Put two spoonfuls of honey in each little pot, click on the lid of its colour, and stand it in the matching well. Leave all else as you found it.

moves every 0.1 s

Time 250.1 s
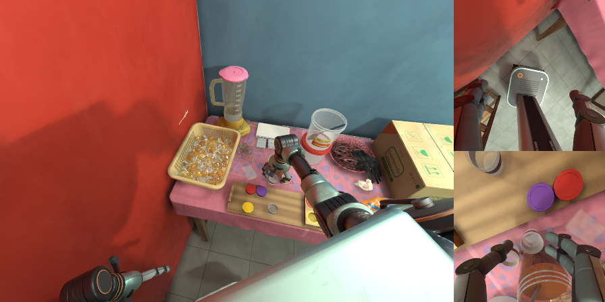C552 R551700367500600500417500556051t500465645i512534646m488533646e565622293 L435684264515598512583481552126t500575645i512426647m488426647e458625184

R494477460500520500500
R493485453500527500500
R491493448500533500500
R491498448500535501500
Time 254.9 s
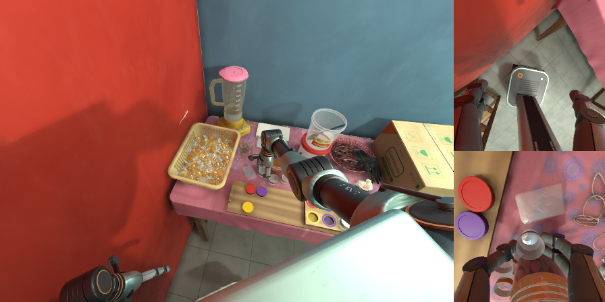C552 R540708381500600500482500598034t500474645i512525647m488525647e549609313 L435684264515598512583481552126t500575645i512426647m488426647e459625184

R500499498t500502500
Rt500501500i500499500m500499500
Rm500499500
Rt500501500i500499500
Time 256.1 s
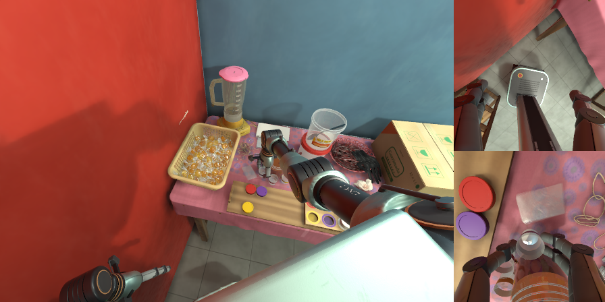C552 R541708381500600500482500598035t500473646i512526647m488526647e549610312 L435684264515598512583481552126t500575645i512426647m488426647e459625184

Rt500497500i500503500m500503500
Rt500496500i500504500m500504500
Rt500494500i500506500m500506500
Rt500495500i500506500m500505500
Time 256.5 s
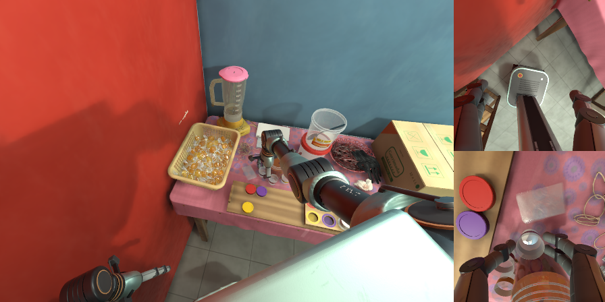C552 R541708381500600500482500598045t500468646i512531647m488531647e549610312 L435684264515598512583481552126t500575645i512426647m488426647e458625184

Rt500496500i500504500m500504500
hold
hold
hold
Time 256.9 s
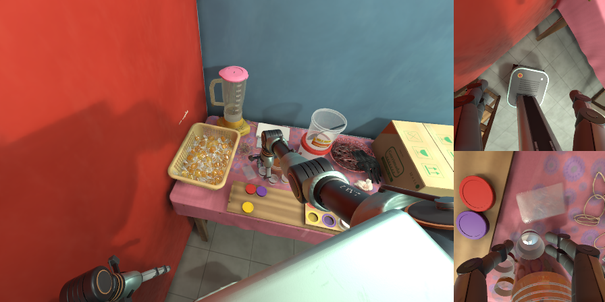C552 R541708381500600500482500598050t500466646i512533647m488533647e549610312 L435684264515598512583481552126t500575645i512426647m488426647e458625184

hold
R499496499
R499490499
R499483499500501501500
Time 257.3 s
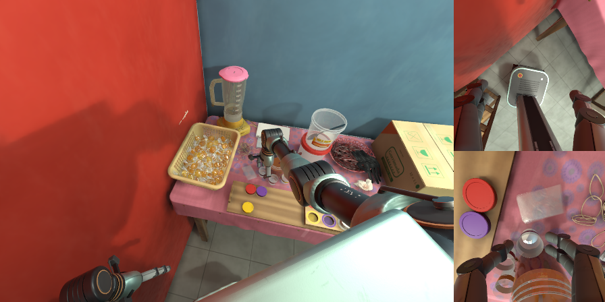C552 R540705381500600500482500598051t500466646i512533647m488533647e550611310 L435684264515598512583481552126t500575645i512426647m488426647e459625184

R496478499503504504500
R491478499506508509500t500505500i500495500m500495500
R486488499510513516500t500509500i500492500m500492500
R482495500512518522500t500509498i500494499m500494499
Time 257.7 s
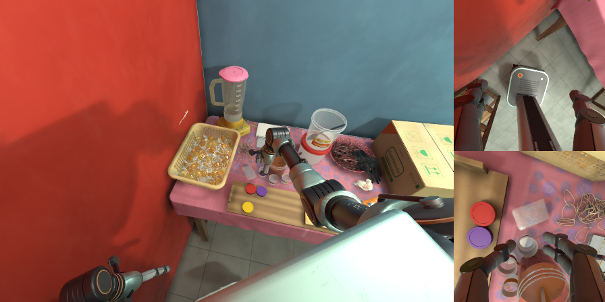C552 R536699381484598512498488599040t500471646i512528647m488528647e557618301 L435684264515598512583481552126t500575645i512426647m488426647e458625184

R481495499512520526500t500503500i500497500m500497500
R482489498512521527500t500504500i500495500m500495500
R484483495510522527500
R486479493507522528500i500498500m500498500
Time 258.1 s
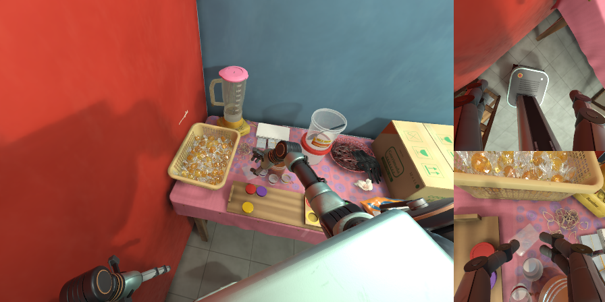C552 R527693381456583535535479591030t500476645i512523647m488524647e568624287 L435684265515598512583481552126t500575645i512426647m488426647e458625185

R489476491505522528500t500513496i500490497m500490497
R493474490503522527500t500501500i500499500m500499500
R498474489502522527500t500498501
R502475490500523527500
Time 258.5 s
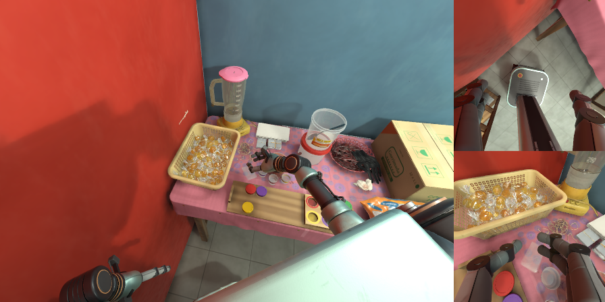C552 R525683378443561555567497574025t500479645i512521646m488521646e578625274 L435684265515598512583481552126t500575645i512426647m488426647e458625185

R508479491498524527500
R513482492497525525500
R520488494497526523500
R527492496497527523500
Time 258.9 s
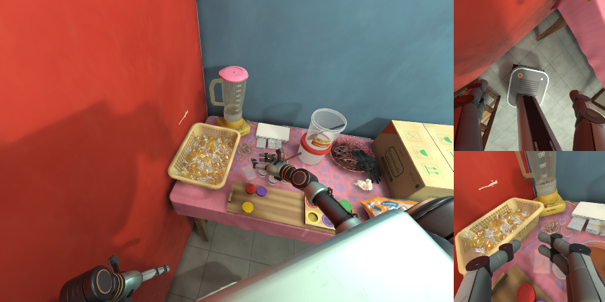C552 R532676376448544573585527544027t500477646i512522646m488522646e585624263 L435684265515598512583481552126t500575645i512426647m488426647e458625185

R535499499498528521500
R542504501499529518500
R546509501501528515500
R546511501504526513500
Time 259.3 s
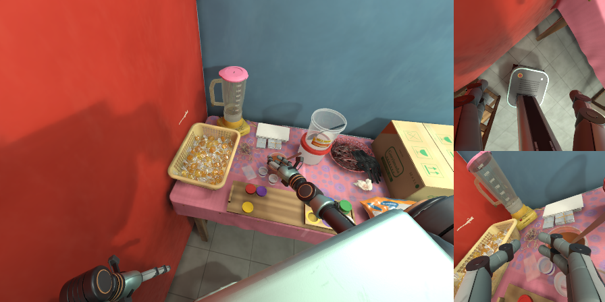C552 R550678377471534590586550509028t500477646i512522646m488522646e588623257 L435684265515598512583481552126t500575645i512426647m488426647e458625185

R544512499507524511500
R541511496510521510500
R540511493511519510500
R533510489514514511500
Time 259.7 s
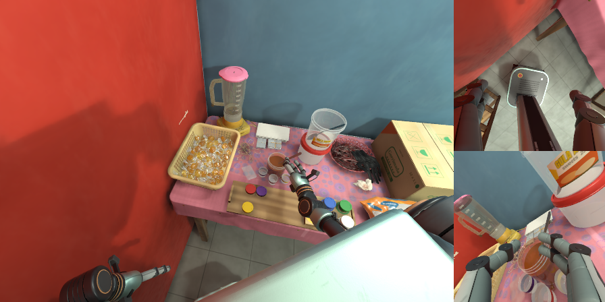C552 R568683375495518598577563493028t500477646i512522646m488522646e585625255 L435684265515598512583481552126t500575645i512426647m488426647e458625185

R523510484516509511500
R511507484514504509500
R502504488509500507500
R498501493
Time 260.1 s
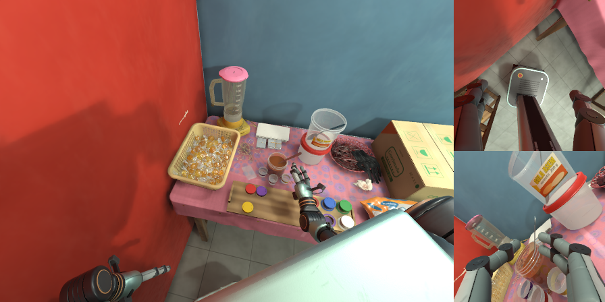C552 R573685370498501600569572501028t500477646i512522646m488522646e579627257 L435684265515598512583481552126t500575645i512426647m488426647e458625185

R498500497502500501500
hold
R500499500500500500500
hold
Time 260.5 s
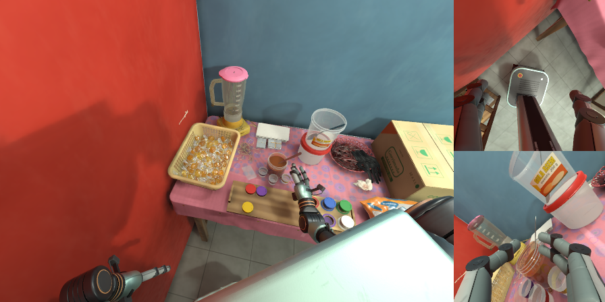C552 R572685370498500600569573502028t500477646i512522646m488522646e578627257 L435684265515598512583481552126t500575645i512426647m488426647e458625185

hold
hold
R501500505
R503502512
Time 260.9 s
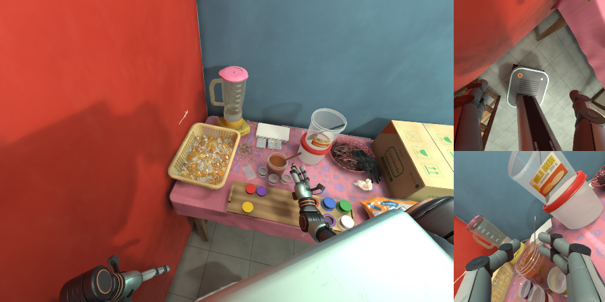C552 R573686371498500600569573502028t500477646i512522646m488522646e578627258 L435684265515598513583481552126t500575645i512426647m488426647e458625185

R504505523500500501500
R505507529500499501500
R504505529
R502503523
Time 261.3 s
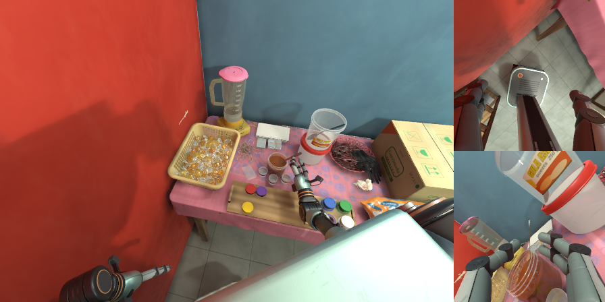C552 R575688382497500600568573502028t500477646i512522646m488522646e574627271 L435684265515598512583481552126t500575645i512426647m488426647e458625185

R500500518
R499499513
R500499507
hold
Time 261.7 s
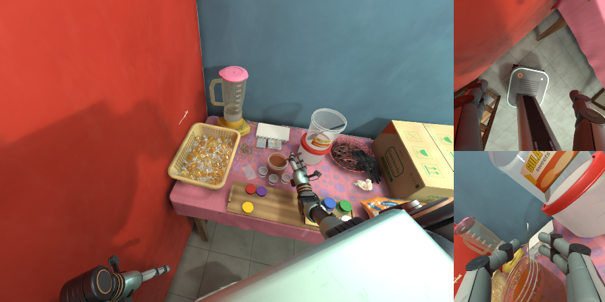C552 R575689387497500600568573502028t500477646i512522646m488522646e570626279 L435684265515598512583481552126t500575645i512426647m488426647e458625185

hold
Rt500504500i500496500m500496500
Rt500505500i500495500m500495500
Rt500505500i500495500
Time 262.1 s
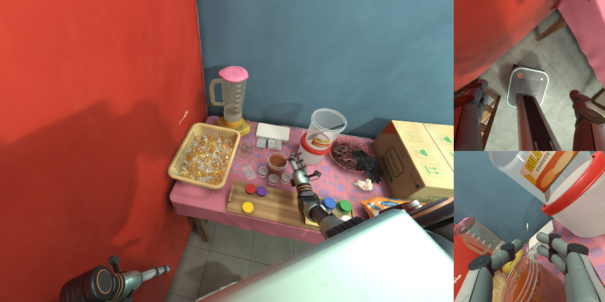C552 R575689387497500600568573502020t500481646i512519647m488519646e570626279 L435684265515598512583481552126t500575645i512426647m488426647e458625185

Rt500505500i500495500m500495500
Rt500505500i500495500m500495500
Rt500505500i500495500m500495500
Rt500505500i500495500m500495500
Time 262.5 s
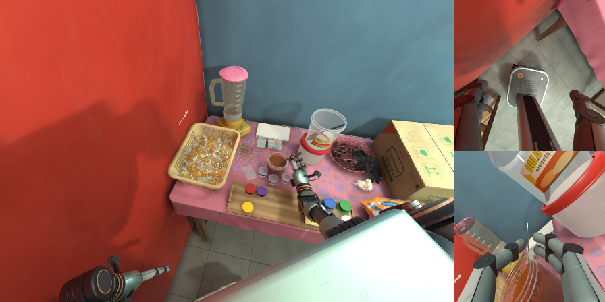C552 R575689387497500600568573502009t500487646i512513647m488513647e570626279 L435684265515598512583481552126t500575645i512426647m488426647e458625185

Rt500505500i500495500m500495500
Rt500505500i500495500m500495500
Rt500501500i500495500m500495500
Rt500499500i500495500m500495500
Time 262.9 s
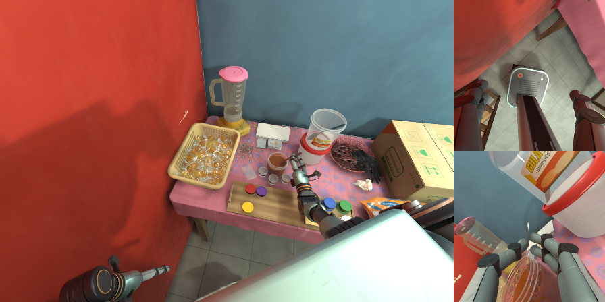C552 R575688387497500600568573502001t500490646i512508647m488508647e570626279 L435684265515598512583481552126t500575645i512426647m488426647e458625185

R500499499t500506498i500497499m500497499
Rt500517492i500490495m500490495
Rt500526485i500483490m500484490
Rt500527483i500480489m500481489
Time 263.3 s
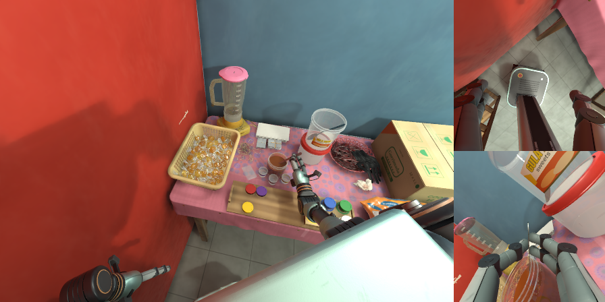C552 R575688387497500600568573502000t500492645i512506646m488505645e571626279 L435684265515598512583481552126t500575645i512426647m488426647e458625185

hold
Rt500526484
hold
R500498499500501500500
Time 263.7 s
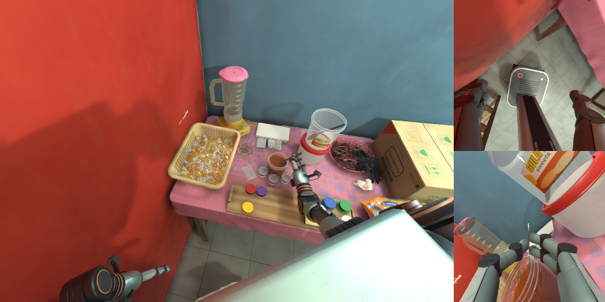C552 R575688387497500600568573502000t500493645i512506646m488505645e571626279 L435684265515598512583481552126t500575645i512426647m488426647e458625185

R500492498499503498500
R499485496499506496500
R498477494498510494500
R497471493497513492500
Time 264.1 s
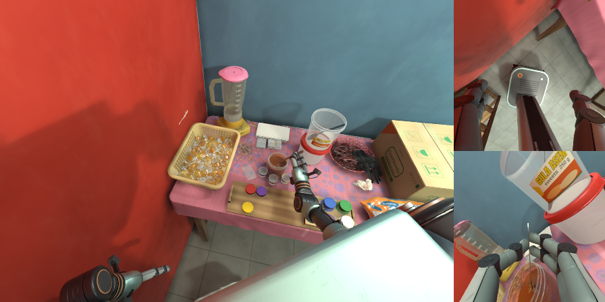C552 R574682386508503600572569492000t500493645i512506646m488506645e574627270 L435684265515598512583481552126t500575645i512426647m488426647e458625185

R496468492497514491500
R496468493497514491500
R497470494497513492500
R498475494497511493500
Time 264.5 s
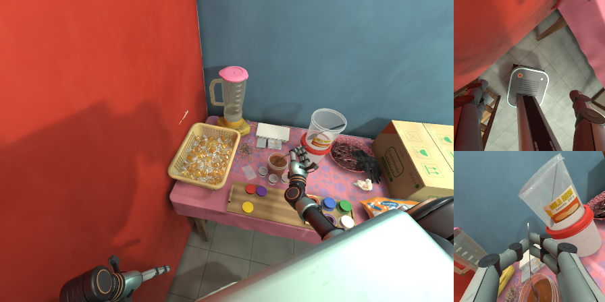C552 R574669383527505596577559475000t500493645i512506646m488506645e576628260 L435684265515598512583481552126t500575645i512426647m488426647e458625185

R499480495498509494500
R499486496499506496500
R500490498500503498500
R500494499500502499500
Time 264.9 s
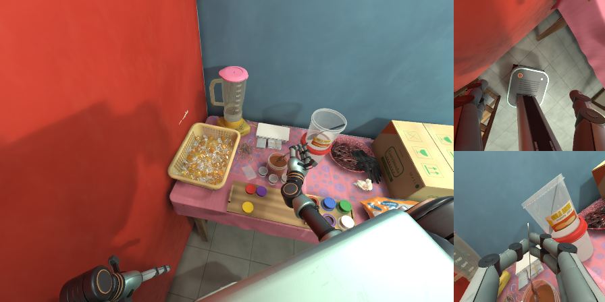C552 R574664382535506594577555468000t500493645i512506646m488506645e575629258 L435684265515598512583481552126t500575645i512426647m488426647e458625185

R500496500
hold
R500498499
R500498499
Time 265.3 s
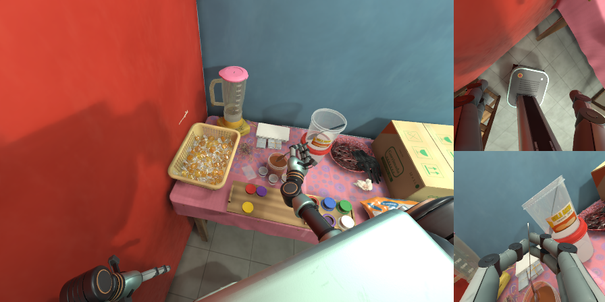C552 R574664382536506593577555467000t500493645i512506646m488506645e575629258 L435684265515598512583481552126t500575645i512426647m488426647e458625185

hold
hold
hold
hold
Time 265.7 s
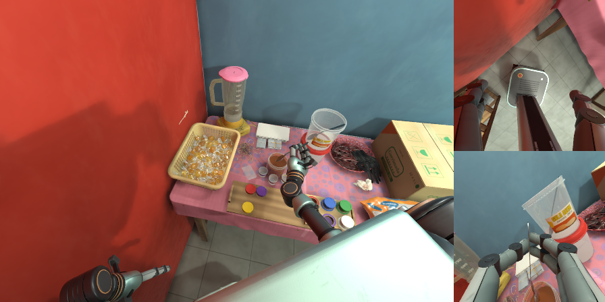C552 R574664382535505593577555467000t500493645i512506646m488506645e575629258 L435684265515598512583481552126t500575645i512426647m488426647e458625185

hold
hold
hold
hold
